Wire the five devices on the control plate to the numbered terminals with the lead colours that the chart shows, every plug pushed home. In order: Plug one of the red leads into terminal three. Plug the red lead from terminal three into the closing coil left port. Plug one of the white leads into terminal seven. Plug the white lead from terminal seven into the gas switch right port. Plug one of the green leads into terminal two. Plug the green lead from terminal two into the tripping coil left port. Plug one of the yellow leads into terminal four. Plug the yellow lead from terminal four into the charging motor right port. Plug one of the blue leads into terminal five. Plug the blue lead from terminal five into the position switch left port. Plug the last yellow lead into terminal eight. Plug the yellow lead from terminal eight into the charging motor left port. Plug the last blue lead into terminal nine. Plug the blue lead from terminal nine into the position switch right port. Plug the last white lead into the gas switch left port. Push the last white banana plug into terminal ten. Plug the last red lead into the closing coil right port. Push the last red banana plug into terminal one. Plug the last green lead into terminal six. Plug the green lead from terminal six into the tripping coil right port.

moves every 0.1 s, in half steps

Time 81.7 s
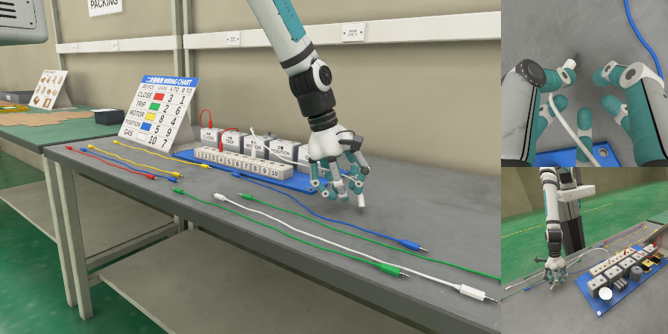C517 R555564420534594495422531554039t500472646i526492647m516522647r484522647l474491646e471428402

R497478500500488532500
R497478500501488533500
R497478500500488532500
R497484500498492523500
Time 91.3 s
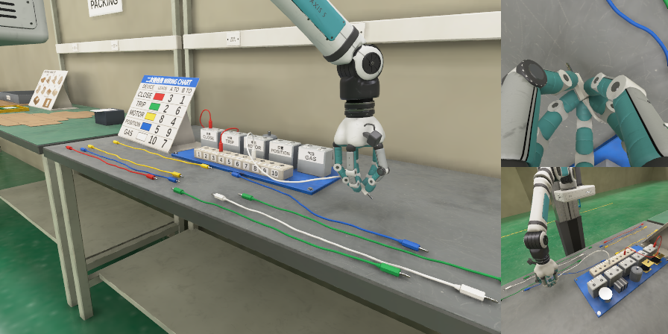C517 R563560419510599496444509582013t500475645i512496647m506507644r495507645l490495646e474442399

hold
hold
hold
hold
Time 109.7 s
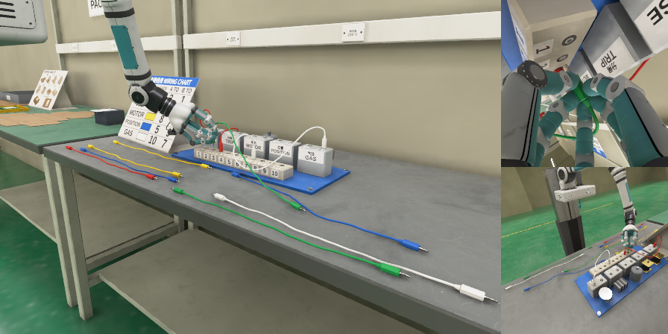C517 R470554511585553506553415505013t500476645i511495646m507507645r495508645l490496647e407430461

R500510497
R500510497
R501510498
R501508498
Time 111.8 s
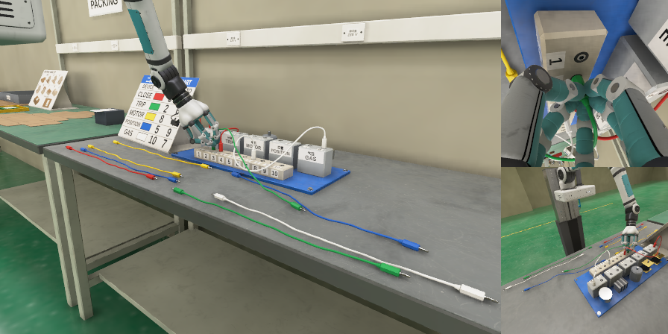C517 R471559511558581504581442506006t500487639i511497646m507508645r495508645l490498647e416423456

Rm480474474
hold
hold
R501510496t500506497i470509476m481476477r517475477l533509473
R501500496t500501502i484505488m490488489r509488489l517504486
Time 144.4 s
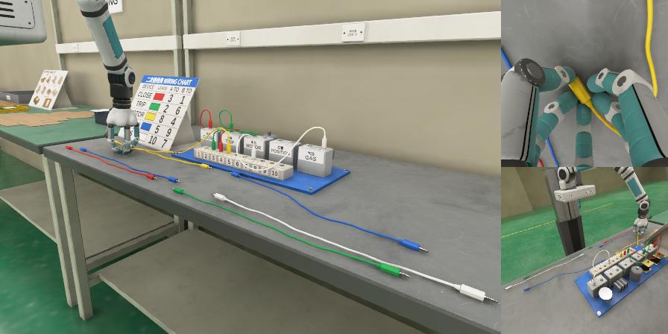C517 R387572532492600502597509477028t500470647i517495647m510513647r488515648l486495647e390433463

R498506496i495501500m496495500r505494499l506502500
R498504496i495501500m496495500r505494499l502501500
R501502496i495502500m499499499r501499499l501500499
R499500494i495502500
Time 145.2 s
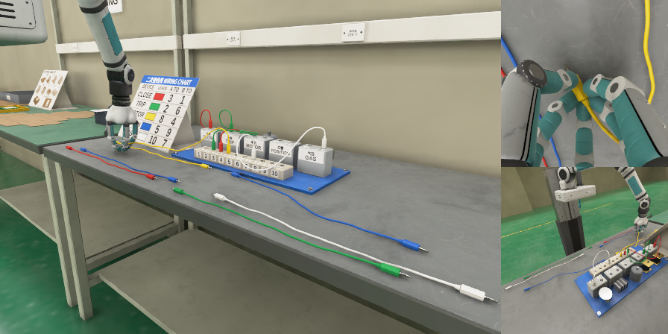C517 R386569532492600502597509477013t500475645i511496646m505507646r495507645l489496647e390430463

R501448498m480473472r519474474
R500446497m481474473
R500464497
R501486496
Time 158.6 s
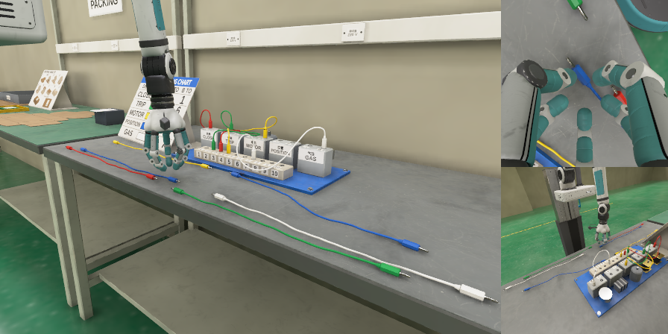C517 R447566461507600495421509561038t500473647i526491647m516522646r484522646l474492647e430405442

R504542498
R500528500
R498516499t500502500i499501500m499499500r501499500l502500500
R500510497t500501500i495502500m498496500r503496500l505501500
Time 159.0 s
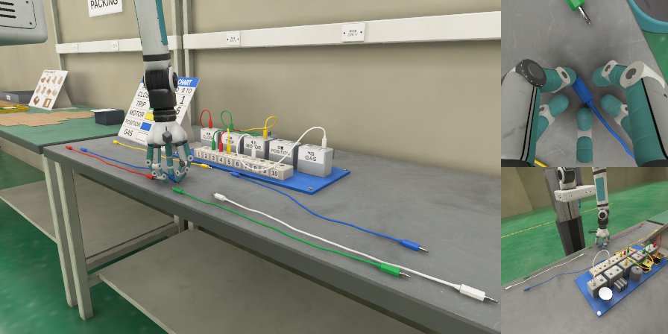C517 R448572461507600495422509561039t500472647i526492646m516522646r484522646l474492647e431411444

Rt500501500
R498510499i495501500m497496500r503496500l505502500
Ri495501500m497496500r503496500l505502500
Ri495501500r503496500l505502500
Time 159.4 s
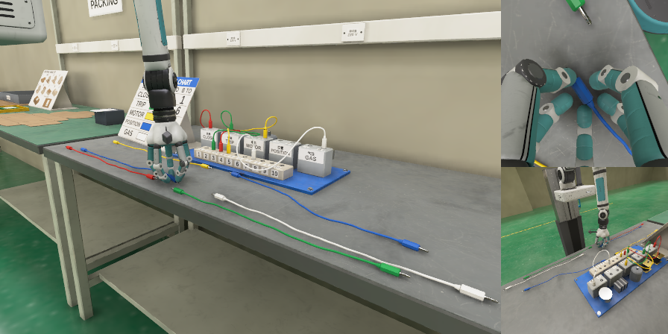C517 R448572461508600494422510561032t500472646i520493647m513518647r487518647l480494647e431411444

Rt500500501i495502500m497496500r503496500l505502500
R498508496t500501500i495502500m497496500r503495500l506502500
R498506496t500501500i495502500m497496500r503495500l506502500
Ri495502500m497496500r503495500l506502500
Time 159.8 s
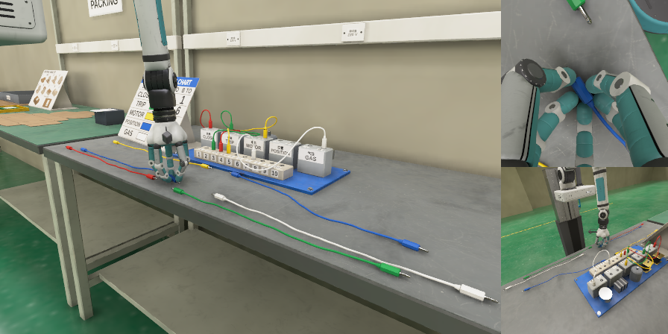C517 R448572461508600494422510561026t500472647i515495647m510514647r490514647l486496647e431411444

R498504496i494502500r504495500l506502499
Ri499500499m500500499r504495499
R500502497t500506498i491503495m495493496r505494496l509503495
R499496494t500516493i478507485m487483486r513484486l521507485
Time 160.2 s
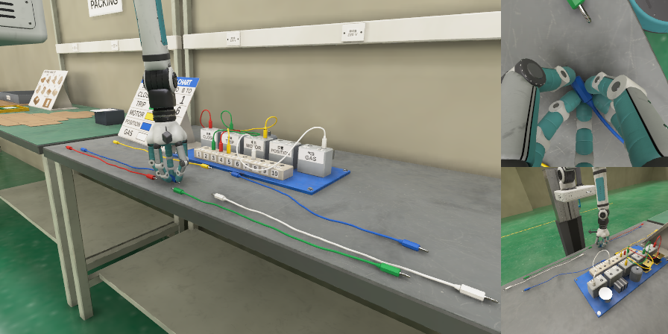C517 R448572461507600495422509561023t500471647i514496648m510513647r492511648l489496648e431411444

R498490496t500525487i467511474m480473476r519474474l532510473
R500476497t500526485i465511471m479472473r520472472l534511470
R500464497t500521487r519474474l533511471
R500452497t500519488m480474475
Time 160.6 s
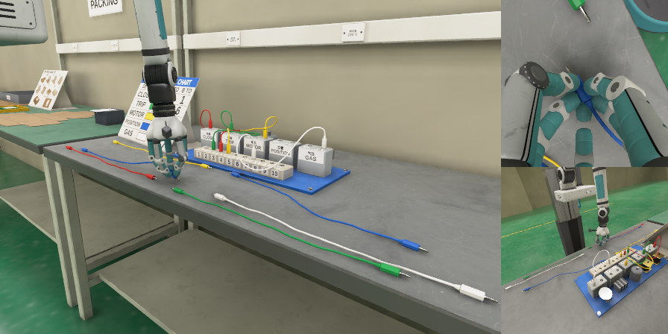C517 R448568461507600495422509561014t500478644i512496647m508509645r493508645l491496647e430406443

R500446497
R501464496
R501486498
hold
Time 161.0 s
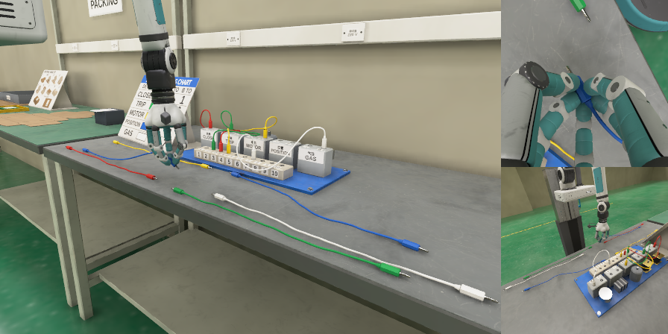C517 R448560461507600495422509561014t500478644i512496647m508509645r493508645l491496647e428400440

hold
hold
R507476500504506498500
R515456506510516497500
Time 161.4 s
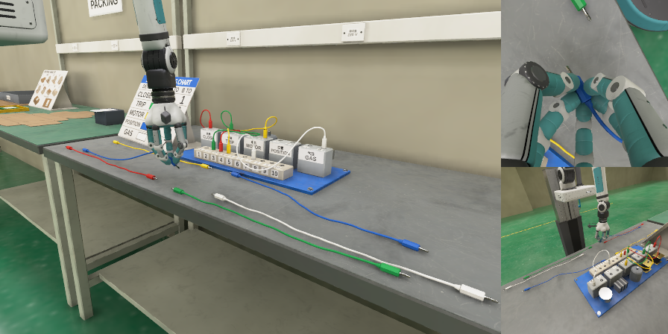C517 R448559461507600496423508563014t500478644i512496647m508509645r493508645l491496647e428399439

R522456511515522496500
R523468512522524496500
R522476511524522497500
R516482509523518499500
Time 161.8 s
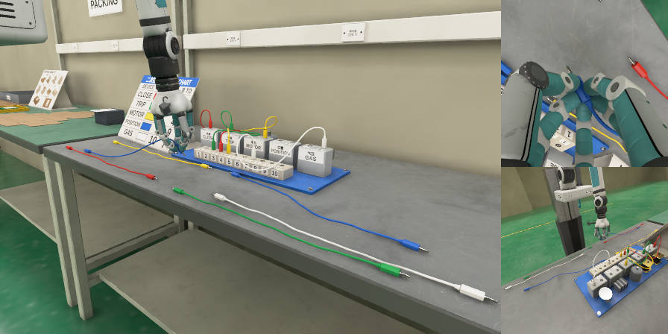C517 R453551465510599509434500575014t500478644i512496647m508509645r493508645l491496647e428392433

R515486506518516498500
R517488504514512498500
R514492505513510499500
R507494505513508502500
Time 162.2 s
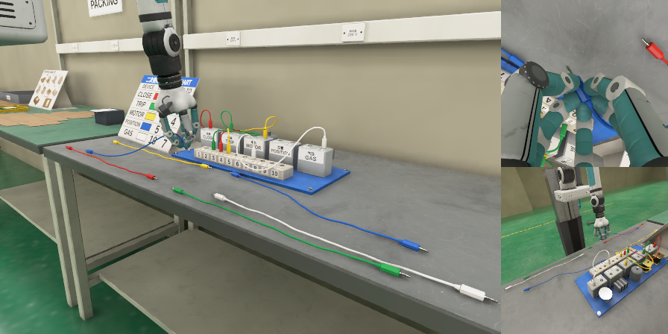C517 R456549467513597519442492581014t500478644i512496647m508509645r493508645l491496647e430391430

R505492503513508502500
R508490503512508501500
R517488507516514502500
R527486514522520501500
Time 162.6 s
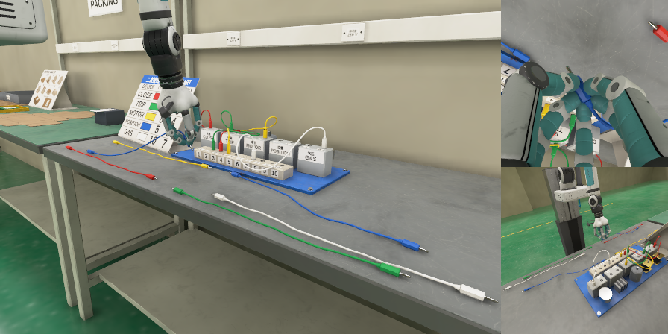C517 R458547469514595528449483584014t500478644i512496647m508509645r493508645l491496647e431390428

R534482522523526502500
R537480527523528502500
R540480526525528503500
R537484524525526506500
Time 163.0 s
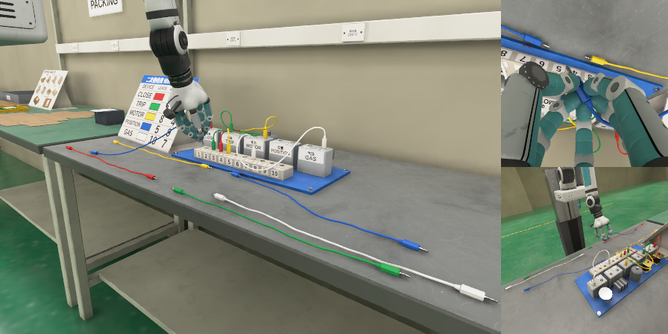C517 R467543475519589540466467588014t500478644i512496647m508509645r493508645l491496647e434390426

R537486524527526507500
R536488526530524507500
R536490526530522507500
R537492524529522508500
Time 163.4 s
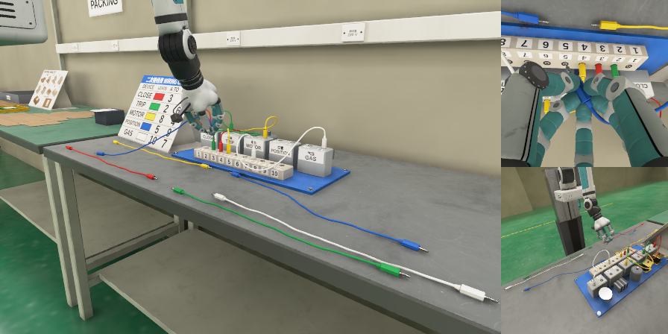C517 R474541481523581554484448584014t500478644i512496647m508509645r493508645l491496647e438393425

R537494527530522509500
R537496527530520509500
R537502527529520511500
R537506527531518512500
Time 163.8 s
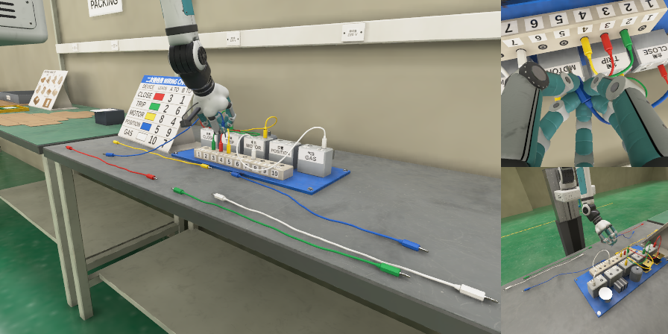C517 R483540488527570566502431572014t500478644i512496647m508509645r493508645l491496647e444399426

R535514527531518512500
R531524525530516514500
R523536519527514514500
R515546513522510513500
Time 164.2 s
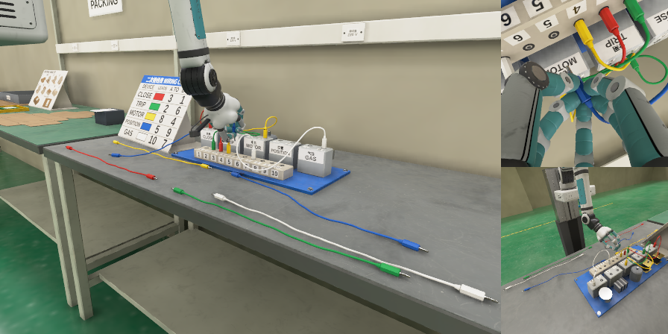C517 R490545494529557577517418555014t500478644i512496647m508509645r493508645l491496647e451411428

R507544507512506511500
R503536502
R501520498499500502500
hold
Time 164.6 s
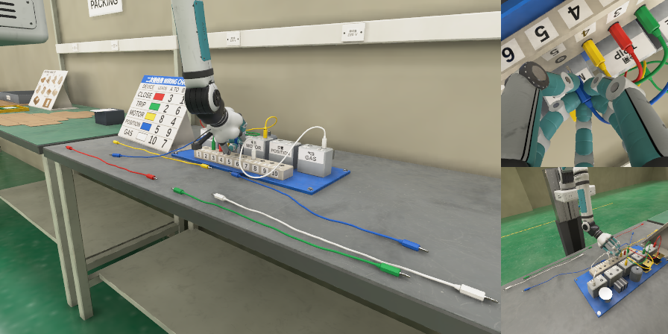C517 R491553495528555579523417550014t500478644i512496647m508509645r493508645l491496647e454420429

hold
R498498499
hold
hold
R497498500
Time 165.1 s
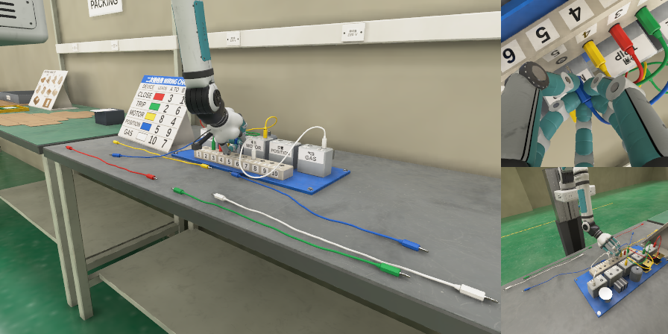C517 R491553495528555578523417550014t500478644i512496647m508509645r493508645l491496647e454420429

hold
hold
hold
R502504497500500497500
R503508495499498494500
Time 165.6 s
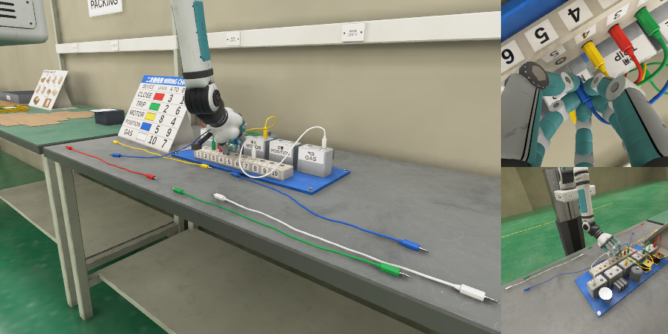C517 R491554495529555578522417551014t500478644i512496647m508509645r493508645l491496647e453420430

R501510496
R500510497
R498510499
R498510499
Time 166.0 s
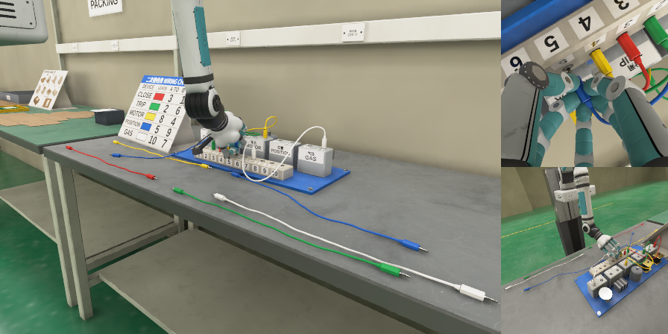C517 R491556495529555578520417551014t500478644i512496647m508509645r493508645l491496647e454423430

hold
hold
hold
R500506497496500502500
R500510497490500503500
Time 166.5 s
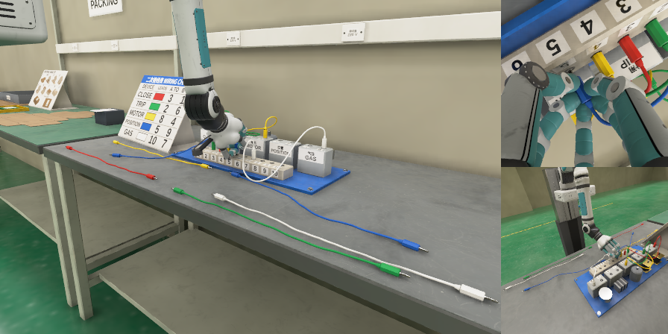C517 R491557495529556578521417552014t500478644i512496647m508509645r493508645l490496647e454423430

R498508499480500508500
R498502499469500512500
R497500498462500515500
R496500495461500514500
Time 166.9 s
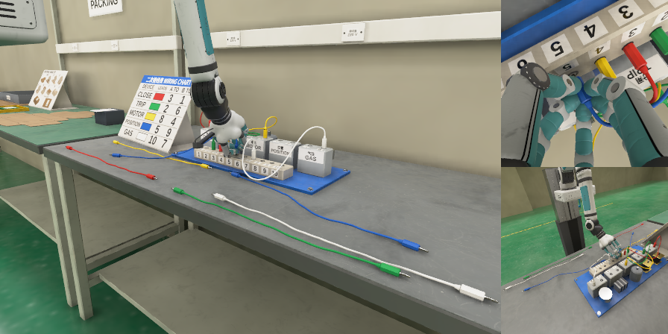C517 R491558495524571566526430566009t500485640i512496647m508509645r493508645l490497646e451417431

R497500500462500512500t500512493
R498502499466502510500
R500510497t500509495r518476476
R499518494499500502500
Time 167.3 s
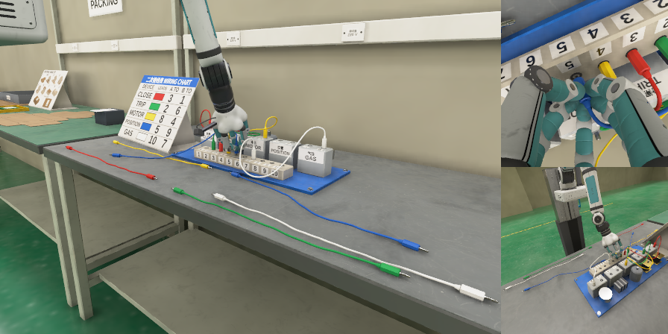C517 R491558496519585549530447579006t500487639i512497647m507508645r494507644l490497646e447414433

R499524494504498501500t500509495
R498528496503500500500
R500520497503500500500r518475476
R498520499
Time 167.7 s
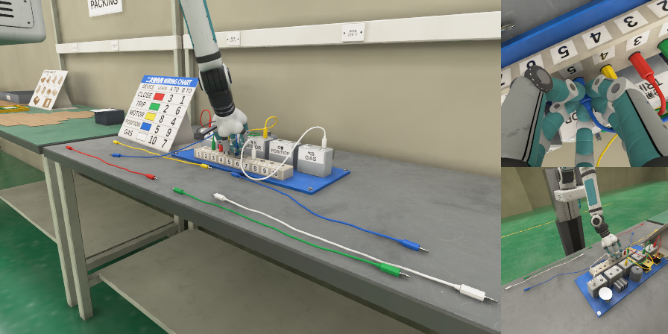C517 R491560495520583553530444577006t500487639i512498646m507509645r494508645l490498646e448416433

hold
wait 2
R500510500t500507497i469508476m483477479r516477479l530509476
R501500498t500502501i483504488m491488490r508489490l516504488
R501500498t500495506i501498498m501503500r498503500l497498498
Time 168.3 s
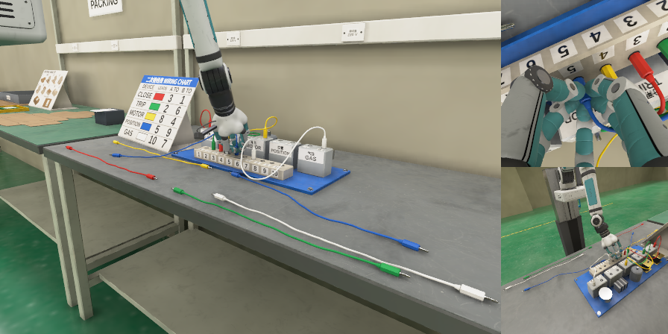C517 R491560495519583552530444578007t500487640i512497647m508508645r494508645l490497647e448415433

R501500498t500492507i508496500m505508502r494509502l490496500
R501498498t500491506i508496500m505509501r493510502l489496500
R500494497t500494504i508496501m505509502r495507502
R497486493i503499501m504507502r498503501l496499501
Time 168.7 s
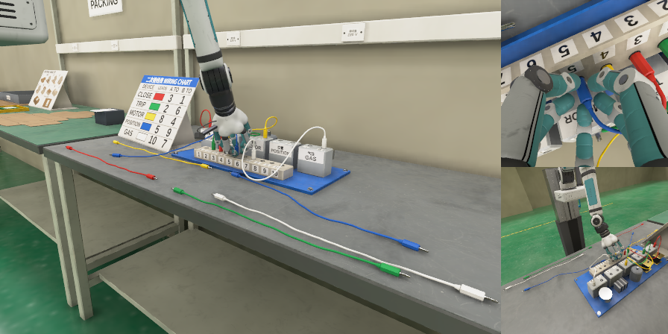C517 R491560495519583552530445578025t500479647i520493646m512516646r488517646l480494646e448415433

R497478490t500496501i502500500m504507501r499501500l498499501
R495468487t500496499i504499500m505509501r497504500l495498501
R490456480499502502500t500496498i505499500m505509500r497505500l493498500
R478444479498514506500m504507500l493498500
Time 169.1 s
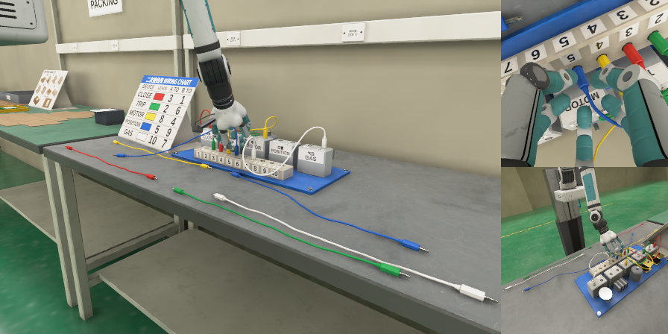C517 R490553493519583552530445578038t500474647i524492646m517524647r485520647l476492647e447408430

R461440482496526509500l496499500
R437446492497530515500m500499500l500500501
R420456502499530519500m498496500l502500500
R410468512500530520500m497495500
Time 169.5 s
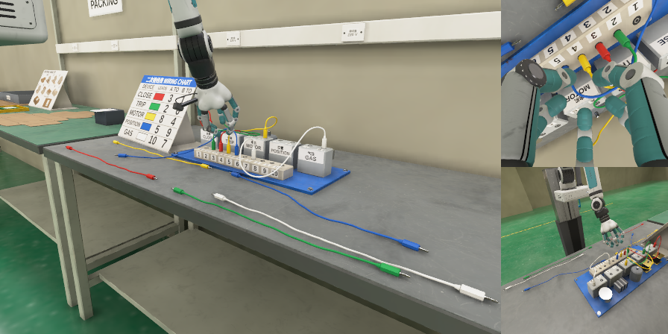C517 R478542491521586546551450570042t500473646i526492647m518526647r484522647l473491647e436395430

R406476519502528518500
R406484521493526517500
R410490522484524516500
R433494518485516511500
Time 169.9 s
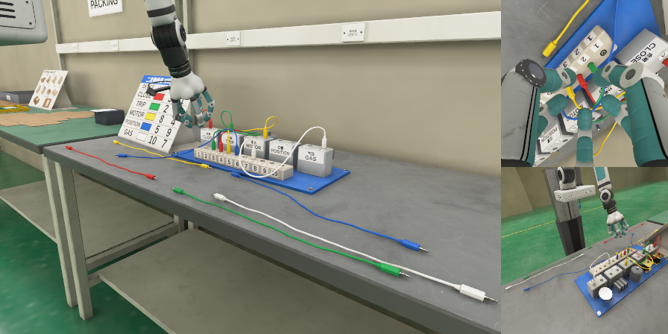C517 R458538496518591537570461560039t500472646i526492647m516522647r484522647l474491647e424390434

R459498510489510505500
R472500505492508501500
R471500506492508501500
R467498508492510501500
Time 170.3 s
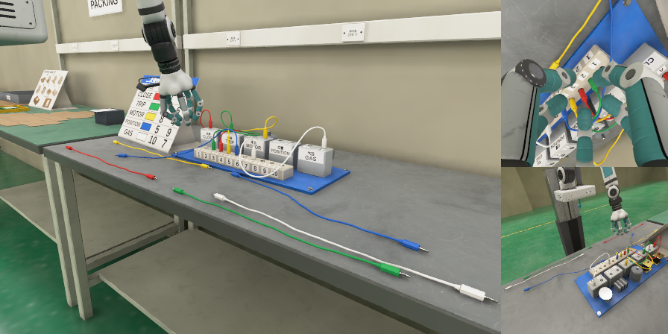C517 R451538498518594529575468557039t500472646i526492647m516522647r484522647l474491647e418389436

R457500511493512503500
R437502519493518507500
R418504525493524513500
R407506530498528516500
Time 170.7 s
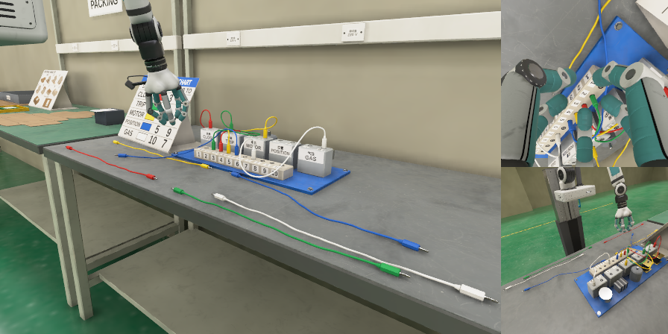C517 R438539502517596521584475548039t500472646i526492647m516522647r484522647l474491647e411390440

R406512529501530516500
R409514531498532516500
R411516532496532517500
R414520532493532517500
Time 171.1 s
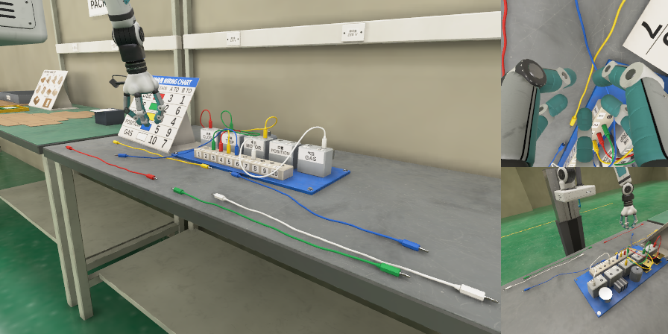C517 R417542509510598517595486527039t500472646i526492647m516522647r484522647l474491647e401394446

R417524530493532517500
R423528529493530517500
R430532526491530516500
R439540523491530516500
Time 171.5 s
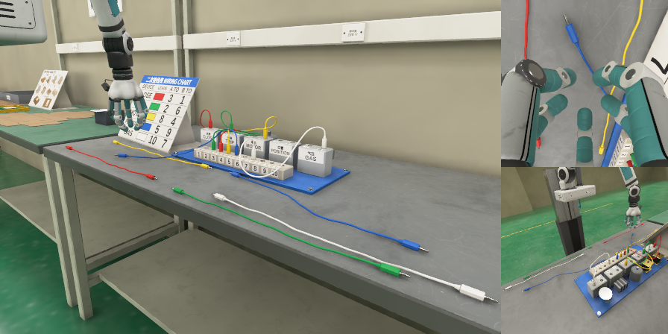C517 R400548516502600509600498504039t500472646i526492647m516522647r484522647l474491647e395402452

R449544520491530516500
R466546513490528515500
R481540506492522511500
R493522500495512507500
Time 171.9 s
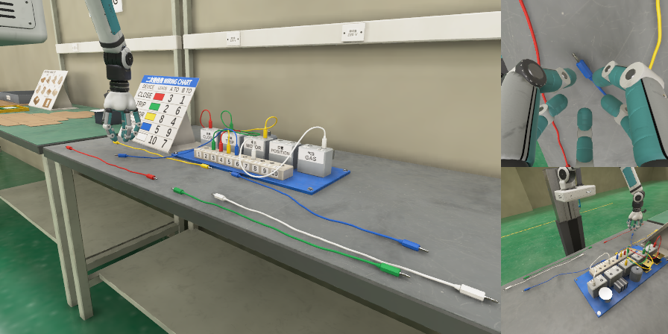C517 R392558519493600502598507483039t500472646i526492647m516522647r484522647l474491647e393413458

hold
R500498497
hold
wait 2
R502498497
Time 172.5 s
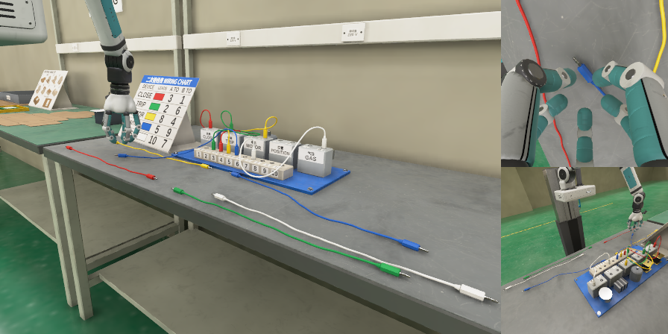C517 R391559519492600501598508482039t500472646i526492647m516522647r484522647l474491647e393414458

R503496495
hold
hold
R501504498
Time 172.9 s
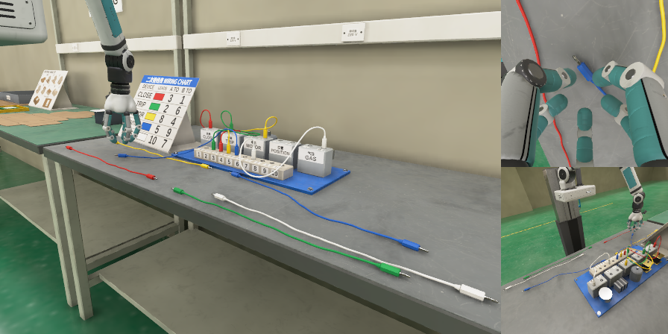C517 R392559519492600501598508482039t500472646i526492647m516522647r484522647l474491647e393414458

R504528501502498501500
R506554502502496501500
R504556501
R503544500
